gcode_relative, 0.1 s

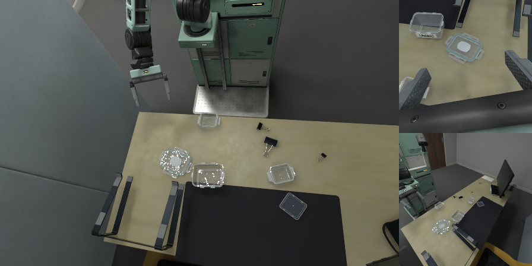R 673 -215 235, 76 20 -62, 35 -93 13, 110. Camera 1060 143 908, -36 -21 -91, -14 97 -17

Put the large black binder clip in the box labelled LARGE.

G91 G1 X0.0 Y0.2 Z-3.0
